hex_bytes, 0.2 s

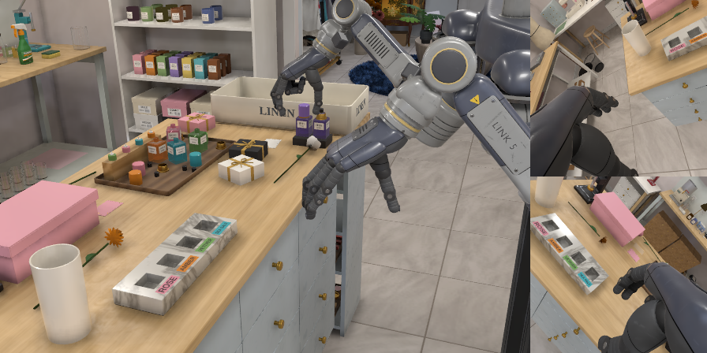R 63 403 1280, 0 100 0, -100 0 8, 59, tips 15 10 124, 24 84 125, 6 84 125, -10 40 66, -22 39 60. L 113 387 765, 0 100 0, 100 0 -8, 96, tips 15 12 123, 21 -106 124, 4 -106 125, -13 -107 122, -28 -104 102. Base. Camera 737, -1 40 91, 100 3 0

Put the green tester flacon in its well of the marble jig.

8008008008008008006188008008008008008008008008008008008008008008008008008008008008000008008008008008008008008008008008008008008008009305C9990
